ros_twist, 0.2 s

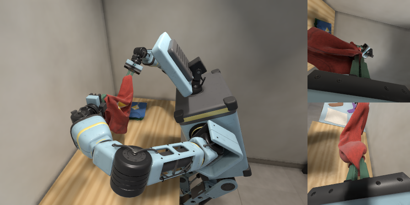R 499 -206 1219, 30 68 -67, 88 8 47, 8. L 539 60 1245, 2 -100 -7, 0 -7 100, 3. Base. Camera 201 704 1650, 12 -84 -54, -99 -14 1

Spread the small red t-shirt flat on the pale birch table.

right_twist: {linear: {x: -0.003, y: 0.019, z: -0.102}, angular: {x: 0.03, y: 0.04, z: 0.03}}
right_gripper: {position: 0.006}
left_twist: {linear: {x: 0.009, y: -0.030, z: 0.058}, angular: {x: 0.54, y: 0.01, z: 0.00}}
left_gripper: {position: 0.000}
cmd_vel: {linear: {x: 0.000, y: 0.000}, angular: {z: 0.00}}
